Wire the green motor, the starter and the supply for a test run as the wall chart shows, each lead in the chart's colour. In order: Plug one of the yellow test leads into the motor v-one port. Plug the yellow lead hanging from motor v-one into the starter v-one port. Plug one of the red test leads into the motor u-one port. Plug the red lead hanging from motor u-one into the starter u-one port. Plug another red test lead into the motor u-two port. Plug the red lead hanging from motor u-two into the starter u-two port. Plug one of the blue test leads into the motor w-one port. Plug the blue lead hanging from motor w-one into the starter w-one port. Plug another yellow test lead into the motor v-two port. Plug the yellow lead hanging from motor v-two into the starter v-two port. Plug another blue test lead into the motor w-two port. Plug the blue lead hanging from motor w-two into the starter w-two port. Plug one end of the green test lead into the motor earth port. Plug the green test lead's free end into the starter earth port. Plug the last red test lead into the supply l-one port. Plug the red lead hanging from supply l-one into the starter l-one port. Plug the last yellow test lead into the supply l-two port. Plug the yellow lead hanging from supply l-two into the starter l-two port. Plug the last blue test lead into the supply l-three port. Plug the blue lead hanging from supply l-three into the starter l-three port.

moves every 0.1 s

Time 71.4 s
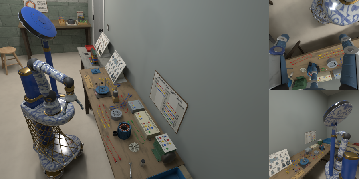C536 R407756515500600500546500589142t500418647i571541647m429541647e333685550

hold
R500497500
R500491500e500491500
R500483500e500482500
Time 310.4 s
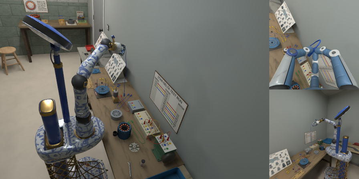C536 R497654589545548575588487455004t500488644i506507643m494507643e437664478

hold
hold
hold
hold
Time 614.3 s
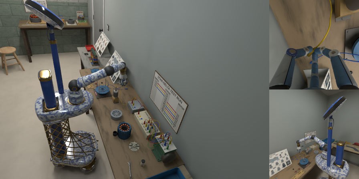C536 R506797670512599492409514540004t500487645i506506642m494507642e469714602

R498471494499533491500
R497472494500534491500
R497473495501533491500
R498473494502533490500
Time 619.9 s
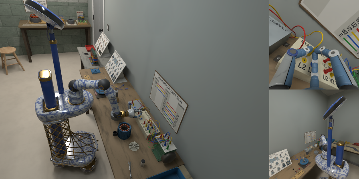C536 R554801564590518539542484411004t500487646i506506643m494507643e466715547

R500499500501500499500
hold
R500500500500500500500
R500500500
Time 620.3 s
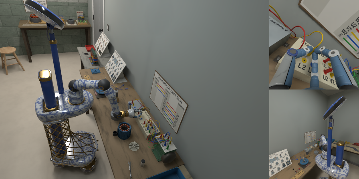C536 R554801564590518540542484411004t500487646i506506643m494507643e466715547

R499503498500500497500
R497507496500500495500
R498507496500500496500
R499505498
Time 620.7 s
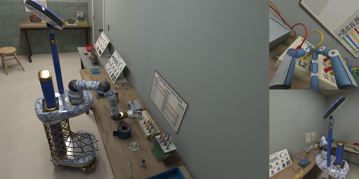C536 R554803563591514540542482411004t500487646i506506643m494507643e467719545

hold
hold
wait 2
R499501500
R499502500
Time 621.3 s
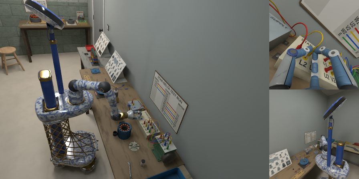C536 R553804563591513540542482411004t500487646i506506643m494507643e467719545

R500503500
R501503500
R501502500
R501501500
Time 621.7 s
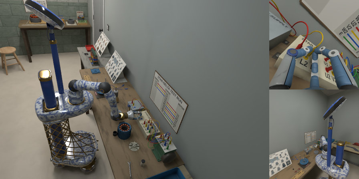C536 R554805563591513540542482411004t500487646i506506643m494506643e467721545

R500501500
R500502500i486489489
hold
Rt500517490i485488488m515488488
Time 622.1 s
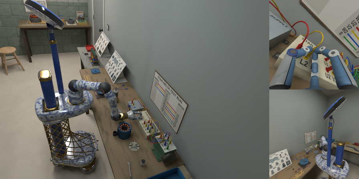C536 R554806563591513540542482411004t500487646i506506643m494506643e468721545

Rt500520488i482487485m518486485
Rt500522486i479485482m520485482
Rt500524484i477484479m523484479
R499502500498499503500t500525484i476483478m524483478
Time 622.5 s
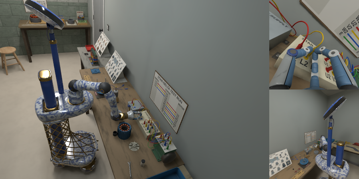C536 R554806563591513540542482411003t500488645i505507643m495507643e468721545

R497503499497499506500t500525484i475482477m525482477
R496504498496500508500
R496505498496500508500
R497506499497500506500
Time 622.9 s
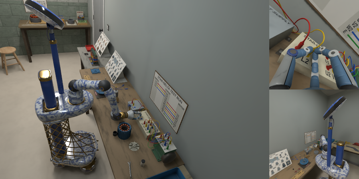C536 R553807563589524539544481412003t500488645i505506643m495507644e467717546

R497506500498500504500
R498506499t500524485i476483479m523482478
Rt500520488i480485484m519484483
Rt500516491i484488488m515487487
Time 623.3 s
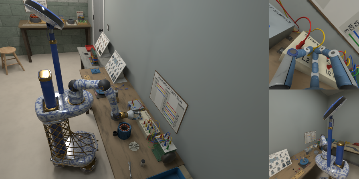C536 R552807563589525539544481412003t500488645i506506643m495507644e467716547

Rt500512494i489490492m510490492
Rt500508497i494493496m505492496
R499504501t500504499i498496499m500496499e494502486
Rt500503499i499497499m499497499e486505468
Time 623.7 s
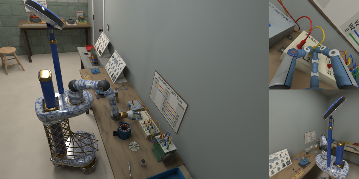C536 R552808562589526539544481412004t500488645i509507645m495506644e466716545

Rm499497499e481509459
R501501502i496496498e479512459
Re478516460
Re477521461
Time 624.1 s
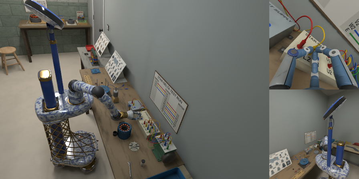C536 R552808562589527538543482412005t500489645i509507645m494506644e457721528

R502500502e475525462
Re474530464
Rt500502500i496497498m501498500e475531469
R502497502t500501500i499499499m501499500e484523481
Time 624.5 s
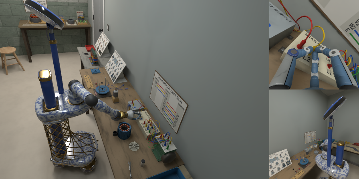C536 R552808562588527538543482412005t500489646i509507645m493507644e447731514

R503495502499499501500t500499500i501500500m500500499e494505494
R504494502493498510500i502501500m499501499e505475511
R504494503487498521500t500498500i503501501m498501500
R504493503484498527500t500497500i504501501
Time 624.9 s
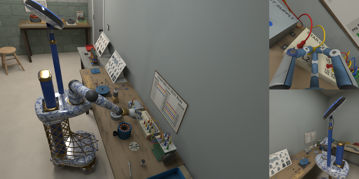C536 R552807563580548536549481415008t500487645i509509645m492507644e447723517

R504493503483498529500
R504493502483498530500i504500501
R504493502483498530500i503500500
R504493502483498530500i501500500
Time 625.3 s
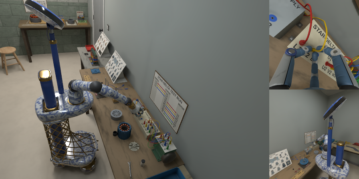C536 R553805563552583523559485421013t500484646i513509646m491508644e453710530

R504493502484498530500
R505493503484498530500i499500500
R504494503485497529500
R502496503490498520500t500499500i501500500m497501501
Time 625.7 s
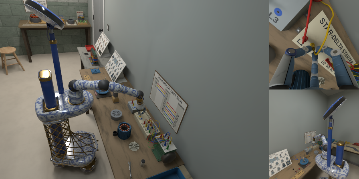C536 R553803564513599507566496425012t500484645i513509646m491508644e466716546

R500498502495499509500t500498501i502500501m495501502
Rm495501502
Ri502500501m496501502
Rt500501500i499499500m500499501
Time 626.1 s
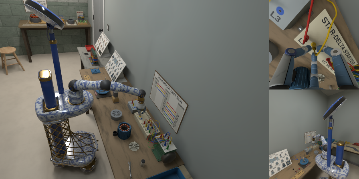C536 R553803564509599504567497426018t500483646i515509647m486509646e469719551

Rt500505500i496497500m503497500
Rm504497500
Rt500504500i496497500m504497500
Rt500502499i497498498m503498498
